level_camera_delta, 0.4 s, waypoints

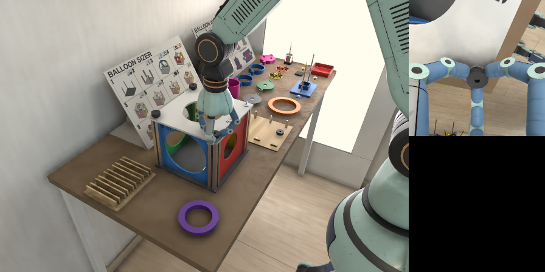R 26 491 647, 0 100 0, 70 0 -71, 24, tips 0 -19 133, 18 10 133, -18 11 134. Base. Camera 690, 0 60 80, 100 0 0

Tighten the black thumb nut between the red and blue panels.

R500501500500569500483t500506495i488494493m512493492 B500500500
